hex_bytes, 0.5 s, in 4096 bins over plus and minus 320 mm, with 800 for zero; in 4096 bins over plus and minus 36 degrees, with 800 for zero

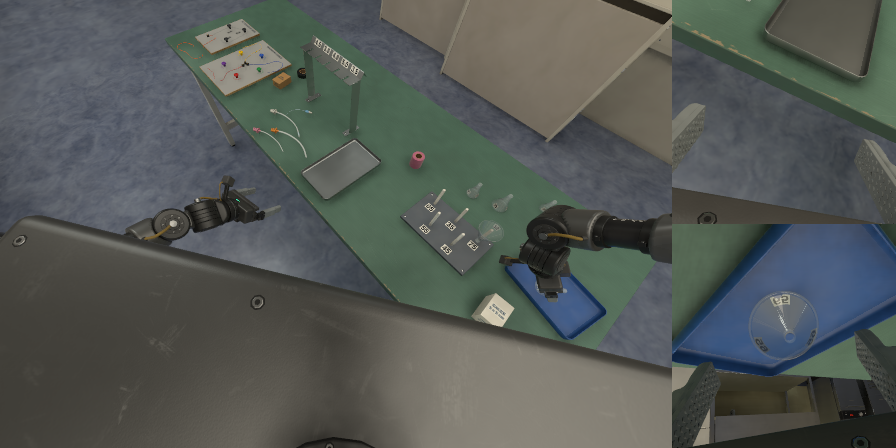R 609 711 168, 62 78 -9, 15 0 99, 99. L -235 697 428, 53 59 61, 78 -7 -62, 110. Base. Camera 799, 0 90 44, 100 0 0

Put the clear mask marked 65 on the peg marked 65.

80A804856800800800321800800800800800800000800800800
